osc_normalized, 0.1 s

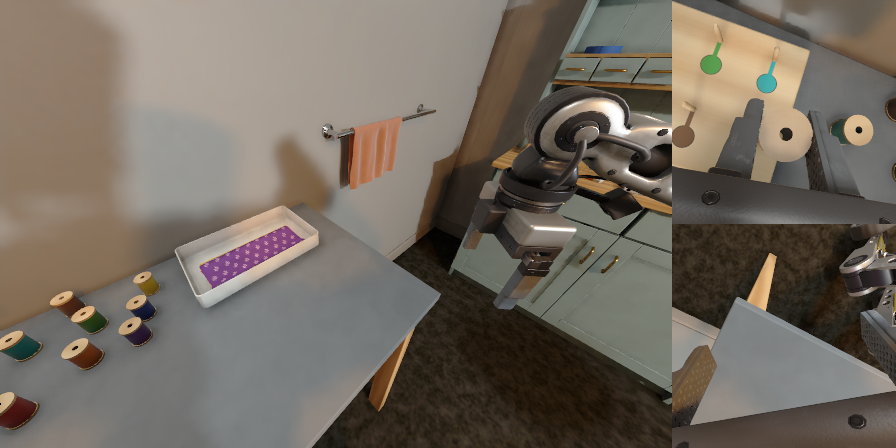R 330 -275 162, 0 0 -100, -97 23 0, 108. L 310 554 112, 43 42 -80, 70 -71 0, 31. Base. Camera 126 -12 425, 79 -11 -60, -14 -99 0

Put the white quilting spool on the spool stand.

[0.000, 0.000, 0.000, 0.000, 0.000, 0.000, -0.96, -0.019, 0.028, -0.052, -0.003, 0.001, 0.013, 0.51, 0.000, 0.000, 0.000]
